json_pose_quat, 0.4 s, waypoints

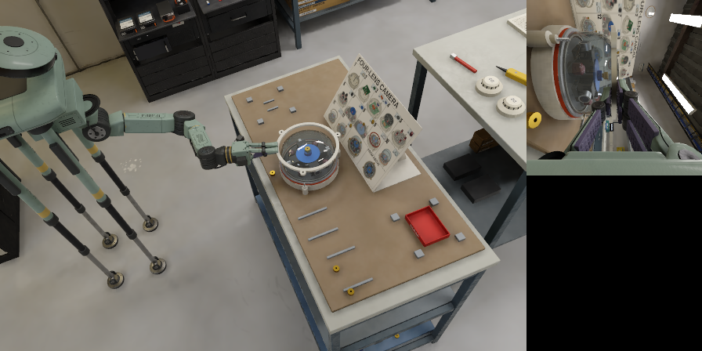R 847 -456 134, 95 -32 4, -4 1 100, 8. Base. Camera 637 -1430 1312, 9 60 -80, 93 -33 -14
{"arm": {"position": [0.847, -0.456, 0.134], "rotation": [0.585, 0.563, 0.405, 0.420], "gripper": 0.008}, "base": [0.000, 0.000, 0.000]}

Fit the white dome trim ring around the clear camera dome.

{"arm": {"position": [0.847, -0.456, 0.119], "rotation": [0.587, 0.562, 0.404, 0.421], "gripper": 0.000}}
